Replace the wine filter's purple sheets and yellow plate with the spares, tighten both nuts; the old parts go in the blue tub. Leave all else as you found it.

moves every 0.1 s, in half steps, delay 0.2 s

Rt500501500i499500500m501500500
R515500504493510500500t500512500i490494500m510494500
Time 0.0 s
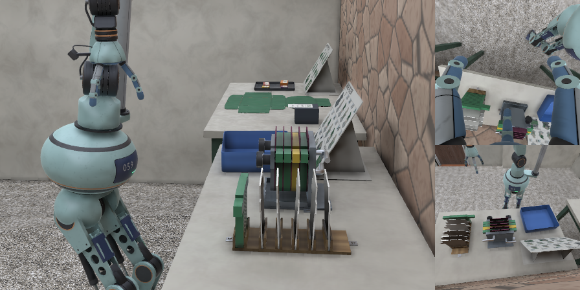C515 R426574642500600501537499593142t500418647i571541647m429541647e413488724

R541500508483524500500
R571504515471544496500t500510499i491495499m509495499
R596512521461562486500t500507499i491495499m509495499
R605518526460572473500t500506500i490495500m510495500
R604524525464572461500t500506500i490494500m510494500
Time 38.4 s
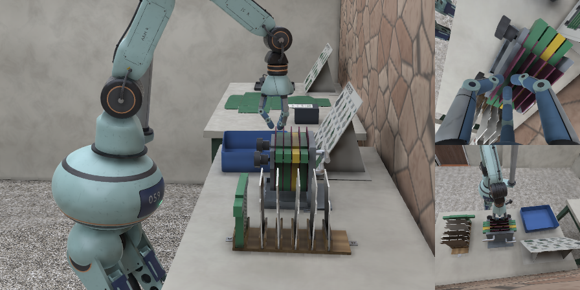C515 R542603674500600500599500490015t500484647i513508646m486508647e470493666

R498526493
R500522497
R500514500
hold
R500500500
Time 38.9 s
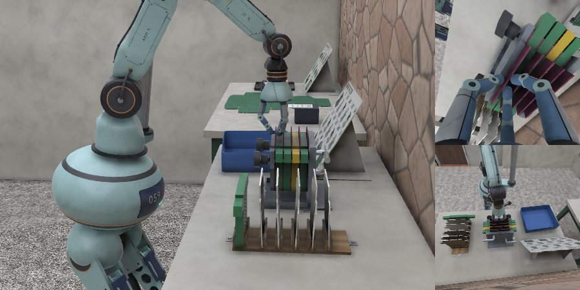C515 R542608673500600500599500489015t500484647i513508646m486508647e472494666

Rt500505500i496498500m505498500
hold
Rt500505500i496498500m505498500
Rt500505500i495497500m505497500
Rt500501500i500499500m505497500
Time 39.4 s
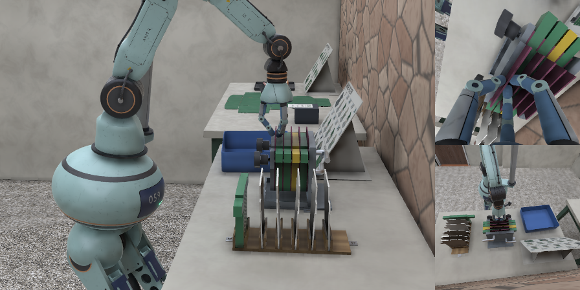C515 R542608673500600500599500489009t500488647i511506647m489506647e472494666

Rt500500499i500500499m505496499
Rt500504498i496497497m504497497
Rt500508496i491494495m506495495
Rt500511495i488492494m510493492
Rt500511495m510492493
hold
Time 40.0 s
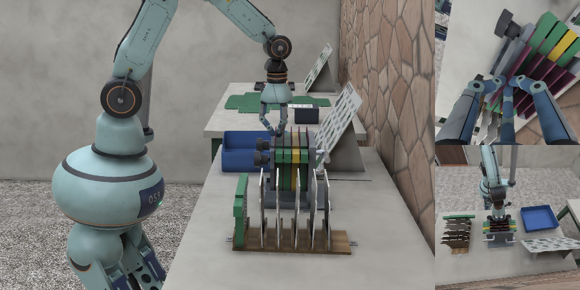C515 R542608673500600500599500489003t500489647i508505646m493505647e472494666

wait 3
R494500501
R489500502
R487500501
R487500501
Rm508492494
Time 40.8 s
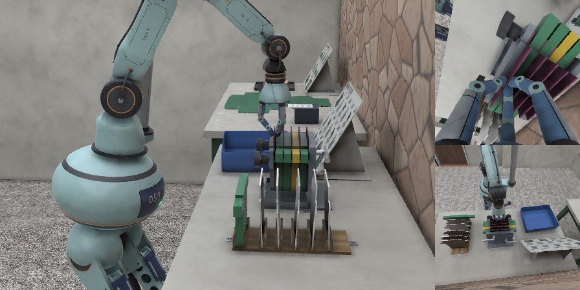C515 R540608673500600500599500489001t500490647i506505646m494505646e471494666

R497496500
R500480500
R502458501
R502440501
R503424502
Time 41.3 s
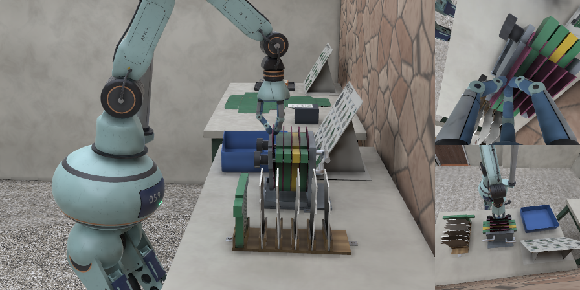C515 R539605673500600500599500489001t500491647i506505646m494505646e469493666

R502406507
R503392512
R504386525500500500500
R505394544500500497500
R506428576499500494500
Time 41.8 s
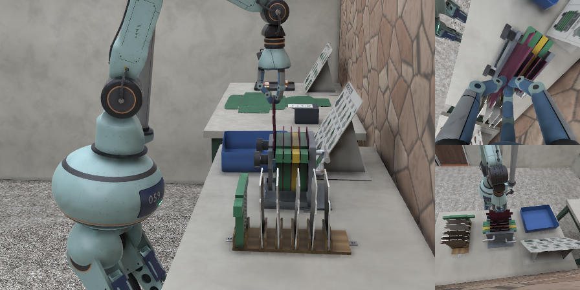C515 R540580675501600500599499489001t500491647i506505646m494505646e460489665

R507462605499500492500
R510486622500500490500
R510496624500500490500t499511494i492492494
R504508622499500487500
R497518622500498483500
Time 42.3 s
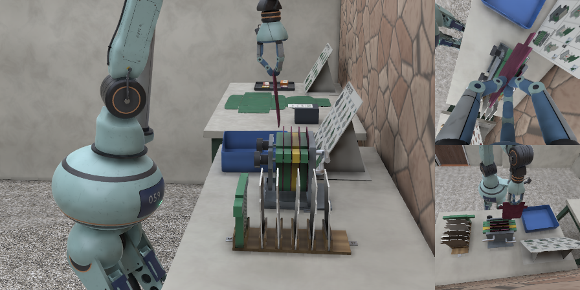C515 R542566700508600498599492489001t500491647i506505646m494505646e457488669

R486536617501496476500t499511494m507492495
R477554609501496471500
R467568600501496468500
R463572592500496466500
R472550561501496476500
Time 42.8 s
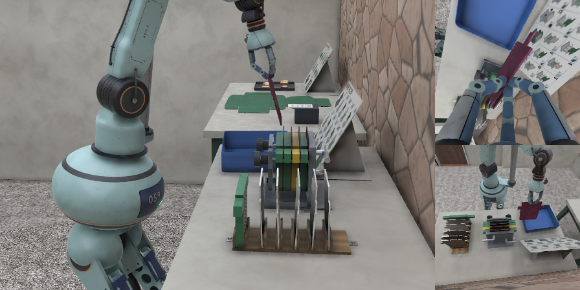C515 R540575731528596497595471491001t500491647i506505646m494505646e460489678

R489520525
hold
hold
hold
hold
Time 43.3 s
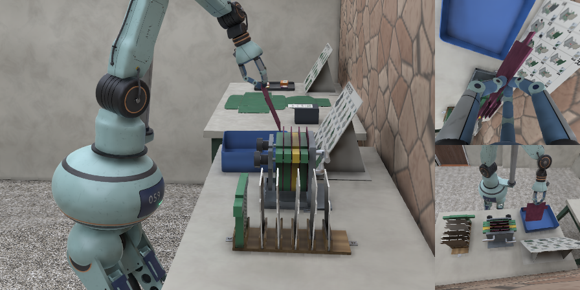C515 R536583742542591497591458493001t500491647i506505646m494505647e460490683

B500500505
B500500518
B500500535
B500500550
B500500559
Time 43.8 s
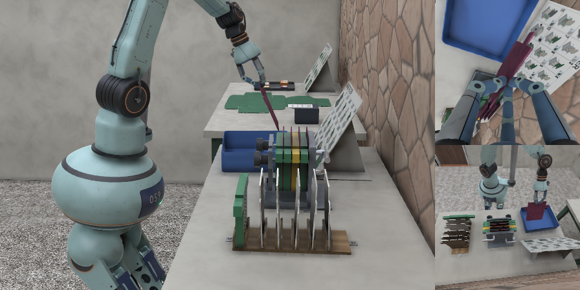C515 R532583747542591499591458498001t500491647i506505646m494505647e459490685

B500500559
B500500552
B500500541
B500500523
hold
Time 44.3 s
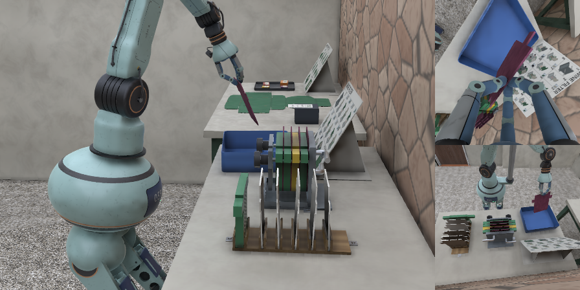C515 R515583764541591507590458515001t500491647i506505646m494505647e455490688

hold
R514516499501506492500t499511494i493492495 B500500500
R528536496500512484500
R542558495501520476500
R555576495503524468500
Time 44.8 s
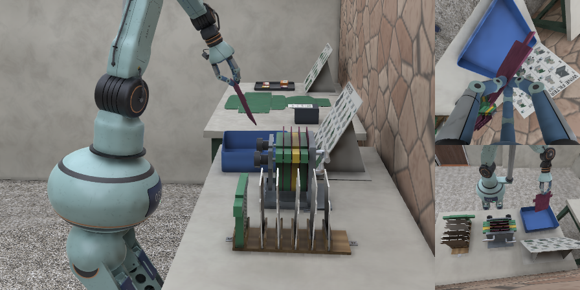C515 R515587765546588507587453514001t500491647i506505646m494505647e455491691

R549584497503522468500
R535584503504516469500
R516578508502510473500
R501576512501504479500
R493576513499502483500
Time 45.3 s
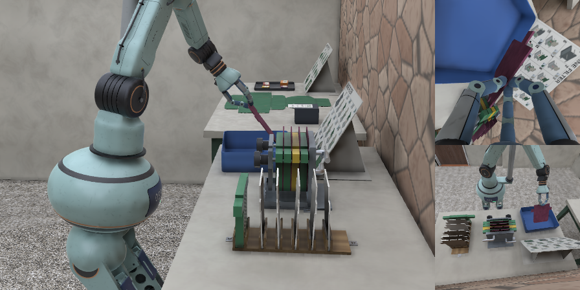C515 R527606765567574499574433499001t500491647i506505646m494505647e462499706

R490574513499500483500
R491574515500500484500
R490574513500500484500
R491560512500500487500
R493542508501498492500
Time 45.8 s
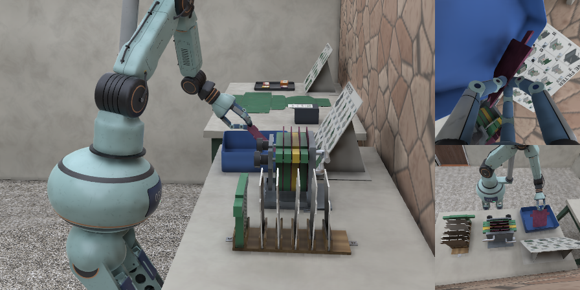C515 R525626769578562497562422498001t500491647i506505646m494505647e466513724

R497522502499498496500t500510495i491493494m510493493
R500506500
R500500500500500500500
hold
Rt500507496i493495495m507494495
Rt500503499i498498499m503498499
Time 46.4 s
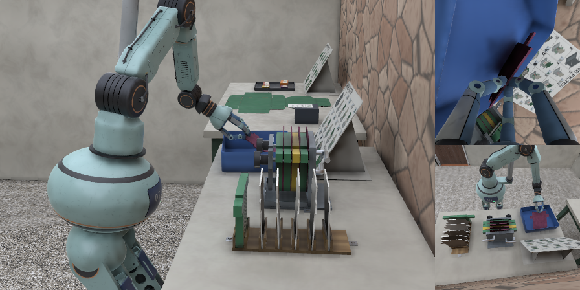C515 R524634770582557498557418498001t500491647i506505646m494505646e466521732

Rt500499500i501501500m499501500
Rt500497500i503502500m497502500
Rt500495500i504502500m496502500
Rt500495499i505502500m494502500
Ri505501500
hold
R498498501
R483488501t500501500m499500500
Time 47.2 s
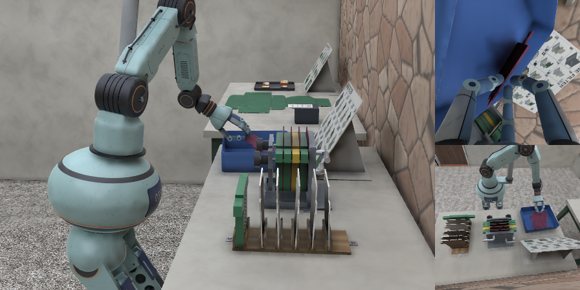C515 R524634770582558498557418498014t500483647i512508646m488508646e466521732

R468474497
R471458479499502506500
R488446459501504512500
R515438432502504519500
R538434409501504524500
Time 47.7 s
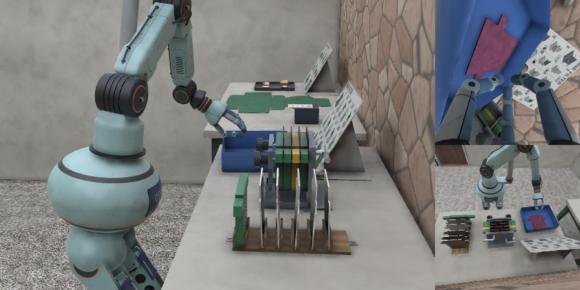C515 R519629769581559497559419498016t500484647i513508646m486508647e463516729

R548430399501506527500
R549428398501506527500
R548428399501506527500
R548430396501506527500t500495500i505503500m495502500
R546440393503504526500
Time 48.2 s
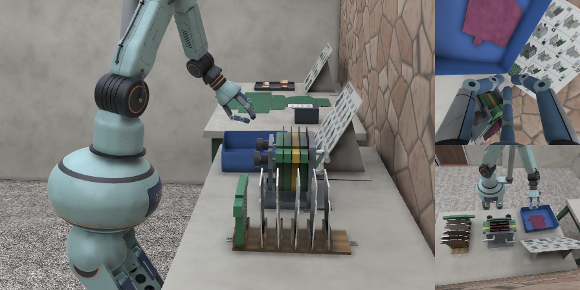C515 R528611745566575496575434494016t500484647i513508646m486508647e463496699

R545450386501504527500m496502500
R539464381501502527500i502501501
R533476377501502527500
R530484373501502527500
R527490369501500527500
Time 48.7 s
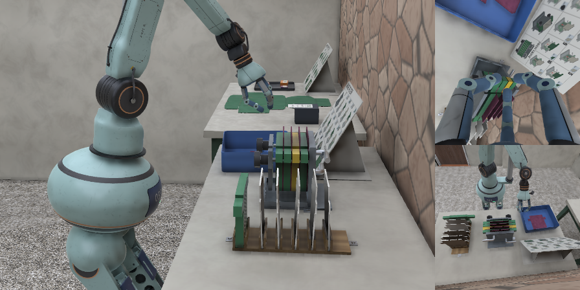C515 R539597714544590496589456490026t500479647i518511646m482510647e456488675

R522496369500500526500
R513502370499500524500
R503506368499500521500
R496510368499500518500
R487514370498500514500
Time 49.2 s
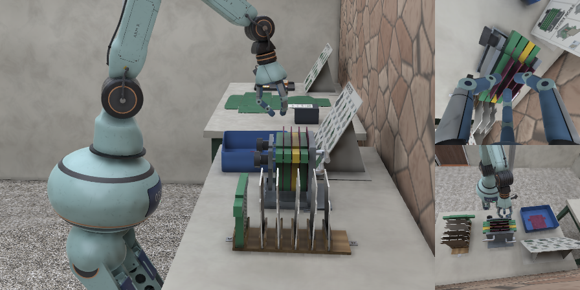C515 R544594679521598499597479489026t500479647i519511647m482510647e458488667

R479518369499500511500
R471520373499500508500
R468522372498500507500
R468522375496498508500
R468524375497498510500
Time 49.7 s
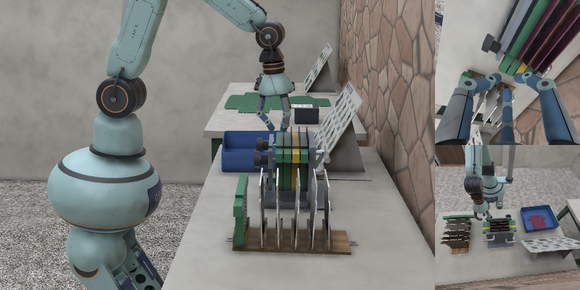C515 R540598643510600501599491489026t500479647i519511647m482510647e462490660

R468524375499500508500
R469524377498500507500
R469522382496500508500
R471520395498500507500
R479516425499500506500
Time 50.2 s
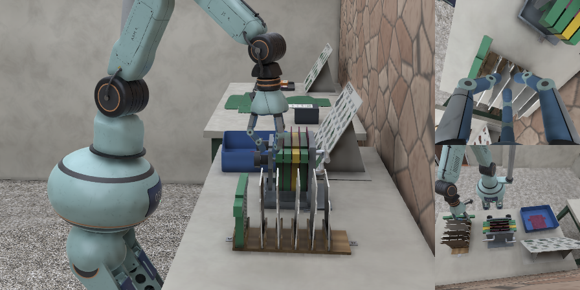C515 R532603609504600501599496489026t500479647i519511647m482510647e468494648

R487512451498500504500
R494506479
R499502496
R500500500
hold
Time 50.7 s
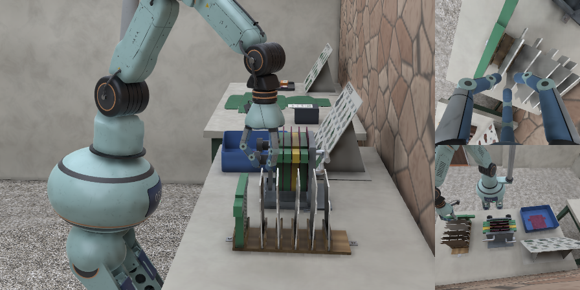C515 R527606590500600501599500489026t500479647i519511647m482510647e472498639

hold
R498516504
R498530507
R498536507
R497534505
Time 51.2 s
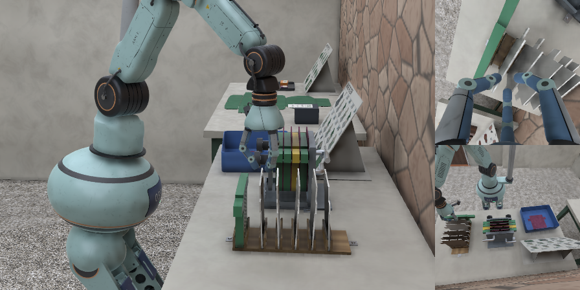C515 R527609591500600500599500489026t500479647i519511647m482510647e472499639

R500528503
R501522502t500505500i495497500m504498500
R500512500
R500504500t500505500i495497500m504498500
R502500499t500505500i495497499m505498500
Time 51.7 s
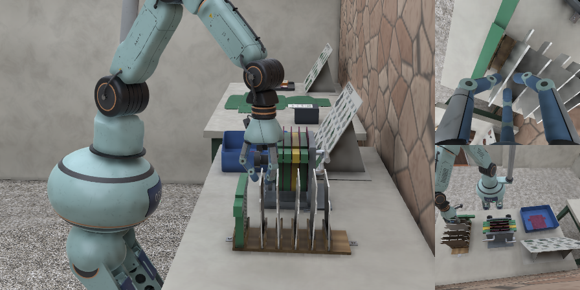C515 R526616592500600500599500489020t500483647i516509647m484509647e475501637

R503500500t500505500i495497500m504498500
Rt500505500i495497500m505497500
Rt500505500i496497500m505497500
Rt500501500i499499500m505497500
Rt500499499m505497499
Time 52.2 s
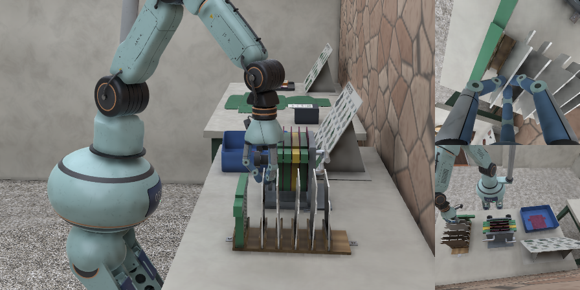C515 R527617592500600500599500489007t500489647i510506647m490506647e475501637

Rt500499499m506496499
Rt500505498i494496497m504497497
Rt500509497i490494495m507495495
Rt500512495i488493492m510494492
R500496500i490493493m510493493
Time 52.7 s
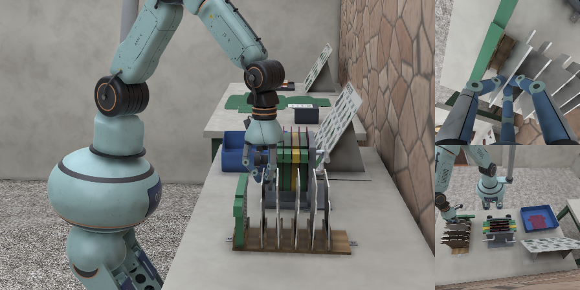C515 R527617592500600500599500489003t500488647i508505647m494504647e475501637

R500480500
R500460500m509493494
R501440502
R501424504
R503410513
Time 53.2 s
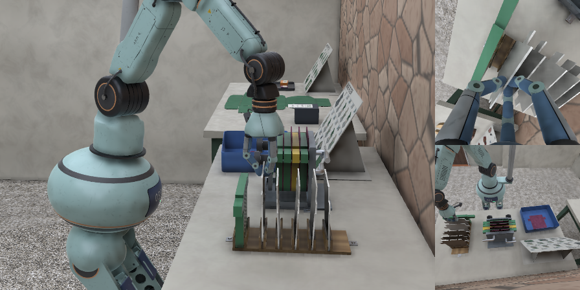C515 R527610592500600500599500489001t500490647i507505646m494505646e473500639

R504402525
R508404542
R513414559500500503500
R518430575501500504500
R524444586
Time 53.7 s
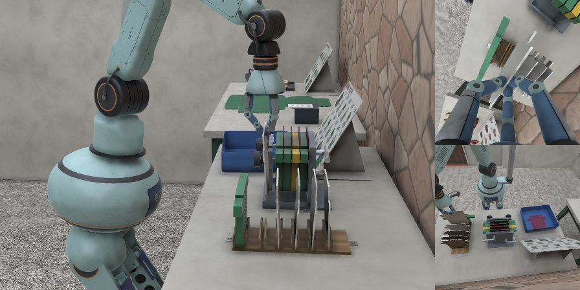C515 R528585599500600500599500489001t500490647i506505646m494505646e465493647

R526450591502500503500
R524454593
R526456594502500503500
R524462596
R522470600
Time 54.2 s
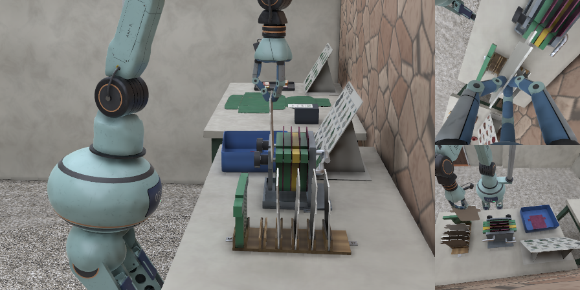C515 R535569626497600500599503489001t500490647i506505646m494505646e458489658

R519478605
R515490607
R514496609
R513500604
R511502598503500500500
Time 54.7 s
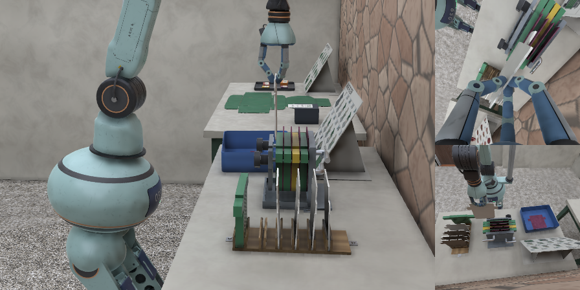C515 R539564651496600500599504489001t500490647i506505646m494505646e457488663

R508514578
R507524551
R504530525
R501530507
R500518503
